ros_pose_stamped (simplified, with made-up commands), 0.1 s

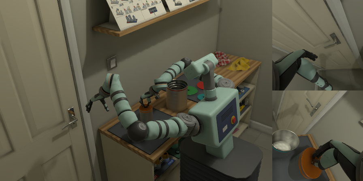R 467 93 191, 3 -1 -100, 92 38 2, 6, tips 12 30 104, 20 45 105, 6 52 105. L 472 466 366, 0 0 -100, -80 -61 0, 81, tips 13 10 103, 18 -89 104, 3 -90 105. Base. Camera -514 1194 1168, 60 -62 -50, -74 -66 -6
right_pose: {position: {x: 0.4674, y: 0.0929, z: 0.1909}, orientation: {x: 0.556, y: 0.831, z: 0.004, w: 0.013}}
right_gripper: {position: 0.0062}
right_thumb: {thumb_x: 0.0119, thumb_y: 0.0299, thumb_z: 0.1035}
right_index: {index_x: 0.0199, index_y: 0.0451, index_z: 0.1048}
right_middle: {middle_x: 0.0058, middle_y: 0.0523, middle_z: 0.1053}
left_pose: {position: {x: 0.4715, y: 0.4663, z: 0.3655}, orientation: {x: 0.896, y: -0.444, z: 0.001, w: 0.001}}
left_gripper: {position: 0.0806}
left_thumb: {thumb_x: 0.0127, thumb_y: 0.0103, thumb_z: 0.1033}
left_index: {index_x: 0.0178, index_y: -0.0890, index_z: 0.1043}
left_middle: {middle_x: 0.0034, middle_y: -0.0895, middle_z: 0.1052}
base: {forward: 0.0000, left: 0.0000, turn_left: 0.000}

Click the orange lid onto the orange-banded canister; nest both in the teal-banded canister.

right_pose: {position: {x: 0.4658, y: 0.1074, z: 0.2343}, orientation: {x: 0.545, y: 0.838, z: 0.004, w: 0.009}}
right_gripper: {position: 0.0000}
right_thumb: {thumb_x: 0.0141, thumb_y: 0.0433, thumb_z: 0.0988}
right_index: {index_x: 0.0184, index_y: 0.0395, index_z: 0.1026}
right_middle: {middle_x: 0.0050, middle_y: 0.0427, middle_z: 0.1011}
left_pose: {position: {x: 0.4724, y: 0.4669, z: 0.3645}, orientation: {x: 0.896, y: -0.444, z: 0.001, w: 0.001}}
